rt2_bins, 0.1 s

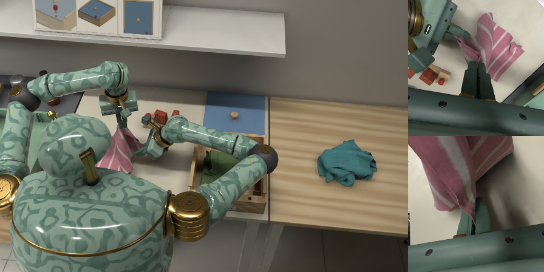R 456 -12 70, 1 71 -71, 100 -5 -4, 2. L 456 24 216, 0 1 -100, -32 95 1, 2. Base. Camera -398 -320 1213, 64 6 -77, 11 -99 2

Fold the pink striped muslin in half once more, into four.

0 126 128 129 127 133 123 255 131 128 128 128 128 125 254 128 128 128
